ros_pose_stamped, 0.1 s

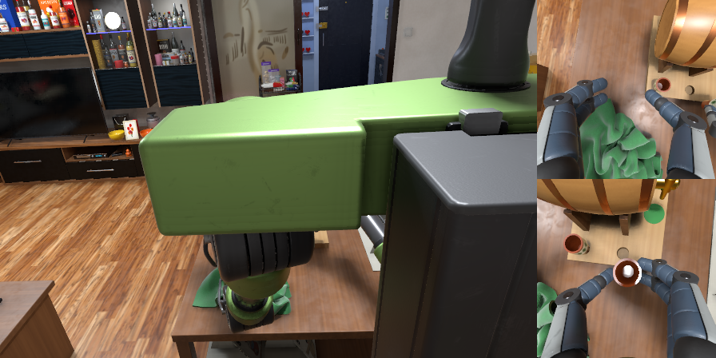R 660 117 901, 50 10 -86, 20 -98 1, 29, tips 0 -23 145, 12 23 146, -12 23 146. L 665 311 965, 53 8 -84, 4 -100 -7, 52, tips 0 35 145, 12 -34 146, -12 -34 146. Base. Camera -288 182 1552, 89 5 -44, 3 -100 -6
right_pose: {position: {x: 0.6600, y: 0.1167, z: 0.9005}, orientation: {x: -0.960, y: -0.100, z: -0.261, w: 0.023}}
right_gripper: {position: 0.0288}
right_thumb: {thumb_x: 0.0000, thumb_y: -0.0231, thumb_z: 0.1450}
right_index: {index_x: 0.0115, index_y: 0.0229, index_z: 0.1463}
right_middle: {middle_x: -0.0115, middle_y: 0.0227, middle_z: 0.1461}
left_pose: {position: {x: 0.6649, y: 0.3113, z: 0.9647}, orientation: {x: -0.960, y: -0.009, z: -0.278, w: 0.037}}
left_gripper: {position: 0.0516}
left_thumb: {thumb_x: 0.0000, thumb_y: 0.0348, thumb_z: 0.1452}
left_index: {index_x: 0.0115, index_y: -0.0339, index_z: 0.1464}
left_middle: {middle_x: -0.0115, middle_y: -0.0338, middle_z: 0.1463}
base: {forward: 0.0000, left: 0.0000, turn_left: 0.000}

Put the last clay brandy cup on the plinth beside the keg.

right_pose: {position: {x: 0.6809, y: 0.1289, z: 0.8759}, orientation: {x: -0.960, y: -0.101, z: -0.258, w: 0.026}}
right_gripper: {position: 0.0142}
right_thumb: {thumb_x: 0.0000, thumb_y: -0.0132, thumb_z: 0.1421}
right_index: {index_x: 0.0115, index_y: 0.0149, index_z: 0.1437}
right_middle: {middle_x: -0.0115, middle_y: 0.0149, middle_z: 0.1437}
left_pose: {position: {x: 0.6649, y: 0.3114, z: 0.9645}, orientation: {x: -0.960, y: -0.010, z: -0.277, w: 0.037}}
left_thumb: {thumb_x: 0.0000, thumb_y: 0.0351, thumb_z: 0.1452}
left_index: {index_x: 0.0115, index_y: -0.0342, index_z: 0.1465}
left_middle: {middle_x: -0.0115, middle_y: -0.0340, middle_z: 0.1463}
base: {forward: 0.0000, left: -0.0003, turn_left: 0.000}
